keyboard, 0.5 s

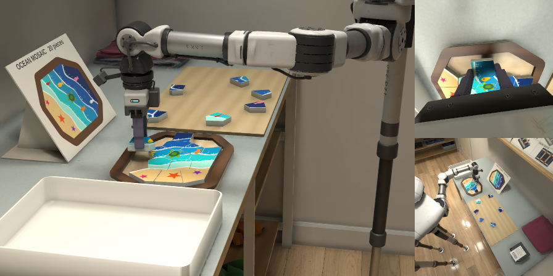R -156 561 1413, 0 100 0, 3 0 100, 47. Base. Camera 626, -1 37 93, 100 2 0

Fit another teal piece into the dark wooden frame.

> a3 f5 s9 x6
